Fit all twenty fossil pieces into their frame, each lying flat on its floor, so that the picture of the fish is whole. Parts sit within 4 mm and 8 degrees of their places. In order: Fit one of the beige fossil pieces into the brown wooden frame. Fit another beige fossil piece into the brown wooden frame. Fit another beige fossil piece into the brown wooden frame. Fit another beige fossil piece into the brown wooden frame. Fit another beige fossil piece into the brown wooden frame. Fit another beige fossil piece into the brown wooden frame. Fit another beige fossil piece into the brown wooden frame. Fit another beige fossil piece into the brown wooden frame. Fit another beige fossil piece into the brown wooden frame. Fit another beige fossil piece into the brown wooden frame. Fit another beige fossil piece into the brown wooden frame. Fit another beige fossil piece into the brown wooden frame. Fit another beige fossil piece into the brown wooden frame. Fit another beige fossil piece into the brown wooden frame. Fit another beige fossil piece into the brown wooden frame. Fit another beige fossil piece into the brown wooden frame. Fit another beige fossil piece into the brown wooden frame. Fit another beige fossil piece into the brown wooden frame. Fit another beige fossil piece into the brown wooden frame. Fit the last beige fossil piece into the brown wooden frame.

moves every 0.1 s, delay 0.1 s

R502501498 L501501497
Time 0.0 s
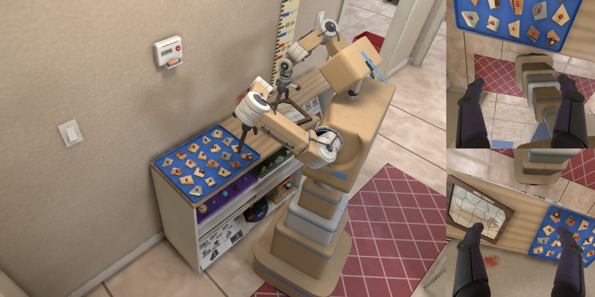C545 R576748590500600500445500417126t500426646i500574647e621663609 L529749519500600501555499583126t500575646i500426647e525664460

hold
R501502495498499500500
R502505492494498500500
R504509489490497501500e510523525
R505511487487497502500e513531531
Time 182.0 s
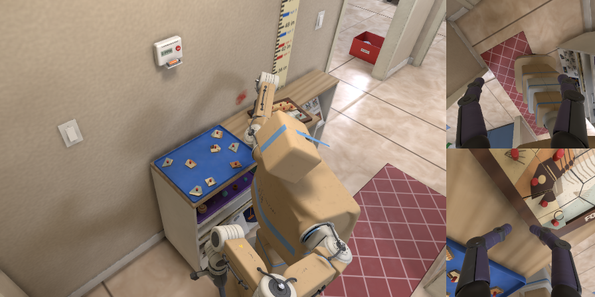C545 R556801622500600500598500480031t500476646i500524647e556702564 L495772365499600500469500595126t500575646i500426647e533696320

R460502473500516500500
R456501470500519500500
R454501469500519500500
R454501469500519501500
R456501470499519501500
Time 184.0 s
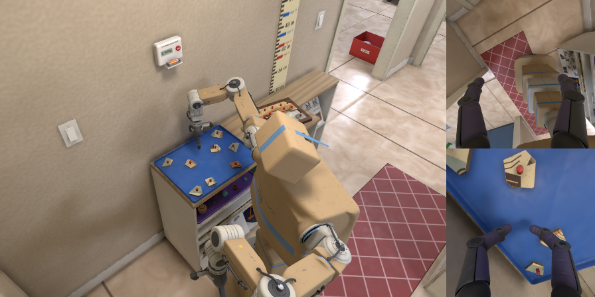C545 R467802569501600500516499401031t500476646i500524647e521711565 L495772365499600500469500595126t500575646i500426647e533696320

R494499492501503501500
R495499492501504501500e480524496
R498499493501504501500e481518495
R501499494501504500500e481510494
R501499493500505499500e477511492
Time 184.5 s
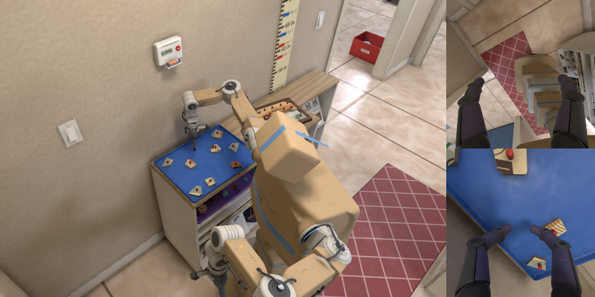C545 R462802566502600500509500400031t500476646i500524647e516714564 L495772365499600500469500595126t500575646i500426647e533696320

R493499489500508500500e474510490
R485500482499510502500e469492483
R480499477499511503500
R472496474500512502500
R465498471499515501500
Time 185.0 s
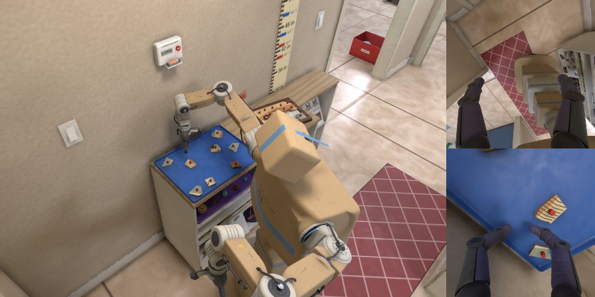C545 R452802561501600501493501400031t500476646i500524647e506713559 L495772365499600500469500595126t500575646i500426647e533696320

R459500468499517501500
R460502467499517501500
R467504471499515500500
R478505477499511500500
R490504486499506501500
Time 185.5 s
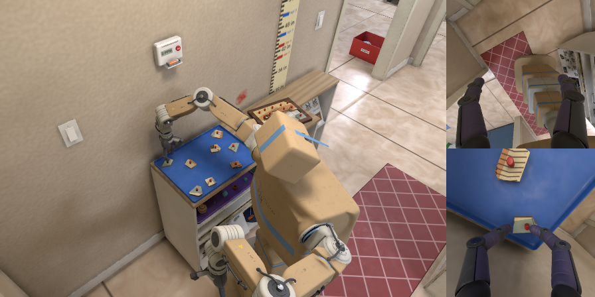C545 R430803548502600500466501406031t500476646i500524647e486708541 L495772365499600500469500595126t500575646i500426647e533696320

R500502493
R505501496
hold
hold
hold
hold
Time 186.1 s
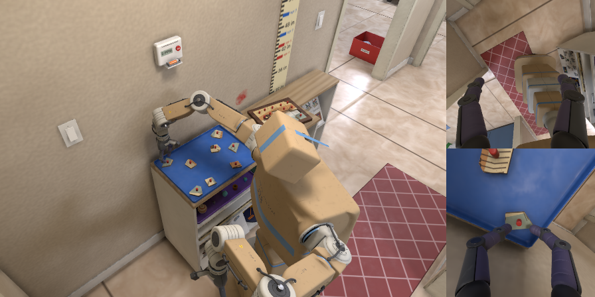C545 R427804545501600500463500407031t500476646i500524647e483709537 L495772365499600500469500595126t500575646i500426647e533696320

hold
R507506500t500504500i500495500e487514485
R507511501e487516486
R506513501t500504500i500495500e486518485
R506513500t500504500i500495500e486518484
R506509499t500504500i500495500
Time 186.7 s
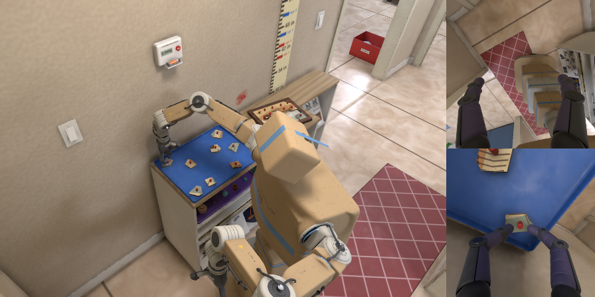C545 R428808546501600500463500407022t500480646i500519647e482710536 L495772365499600500469500595126t500575646i500426647e533696320

R506504499t500504500i500495500
Rt500504500i500495500
Rt500504500i500495500
Rt500504500i500495500
R505498498t500499500i500498500
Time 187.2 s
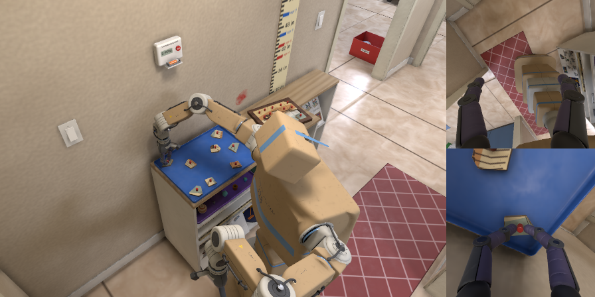C545 R428810546501600500464500407010t500486646i500512647e481710535 L495772365499600500469500595126t500575646i500426647e533696320

R505494498t500504498i500494497
R506490499t500508496i500488494
R506489499t500512495i500484492
R506491499
R505494498t500510496i500486494
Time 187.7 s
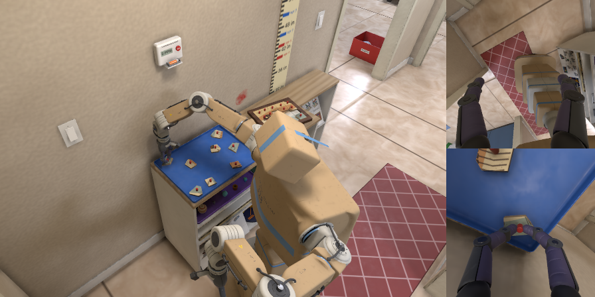C545 R428807546501600500463500407007t500487645i500510646e482708536 L495772365499600500469500595126t500575646i500426647e533696320

hold
hold
hold
R506492499
R506485499
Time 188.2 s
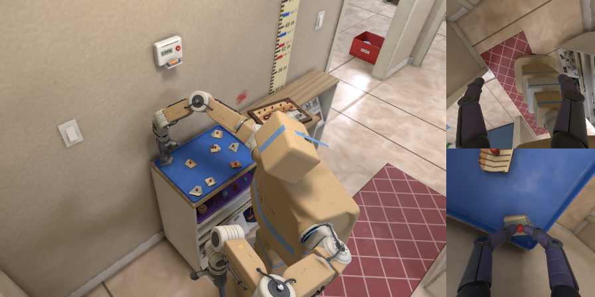C545 R428806546501600500463500407006t500487645i500510646e482707536 L495772365499600500469500595126t500575646i500426647e533696320

R506482498
R506484498
R505490498
R506496499500501500500
hold
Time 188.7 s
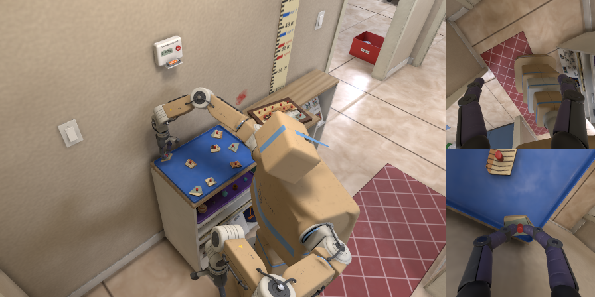C545 R428799546501600500464500407006t500487645i500510646e484703536 L495772365499600500469500595126t500575646i500426647e533696320

hold
hold
hold
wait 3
B496498500
B486492501
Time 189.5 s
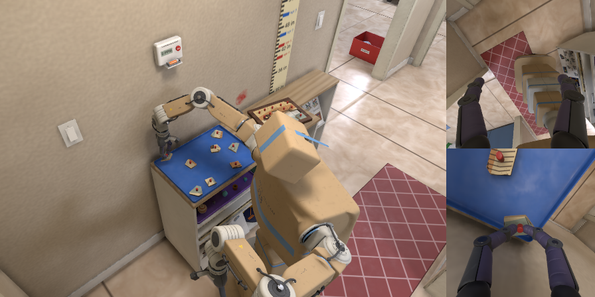C545 R428799546501600500463500407006t500487645i500510646e484702536 L495772365499600500469500595126t500575646i500426647e533696320

B472485502
B463480502
R508499501 B460478502
B467482502
B479489501
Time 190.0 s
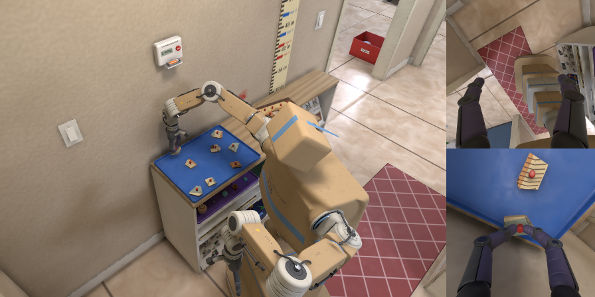C545 R440799559500600499464500407006t500487645i500510646e494702547 L508772378499600500468500595126t500575646i500426647e544696332

hold
hold
hold
hold
hold
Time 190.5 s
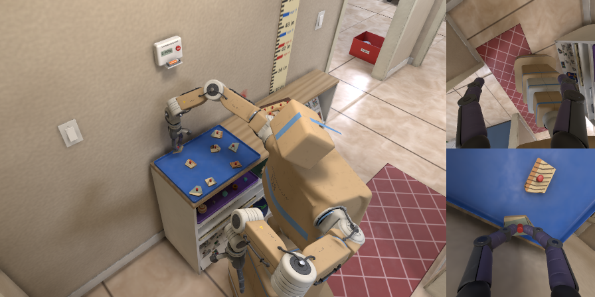C545 R441799561501600500464500407006t500487645i500510646e498702551 L510773380500600500468500595126t500575646i500426647e549696336

hold
hold
hold
hold
hold
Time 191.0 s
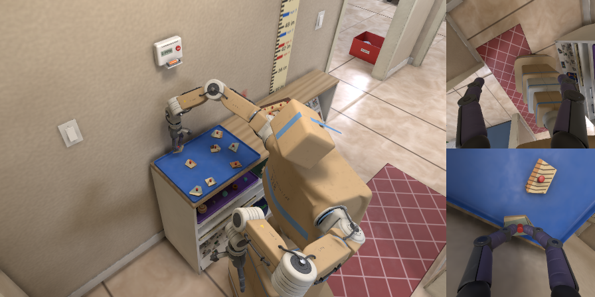C545 R442799561501600500464500407006t500487645i500510646e498702551 L510772380499600500468500595126t500575646i500426647e548696336

R509500500500499500500
R514500502500497500500
R525500508500492500500
R535500513500488500500
R543500517500484500500
